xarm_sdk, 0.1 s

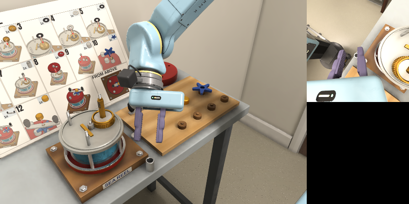R 435 298 100, -51 56 -66, 73 68 1, 30. Camera 137 515 449, 62 -52 -59, -65 -76 -1
arm.set_servo_cartesian([435.2, 298.2, 99.9, 179.1, -49.0, 133.6])
arm.set_gripper_position(351)

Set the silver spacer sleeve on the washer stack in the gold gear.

arm.set_servo_cartesian([430.1, 297.5, 86.4, 179.4, -51.5, 143.4])
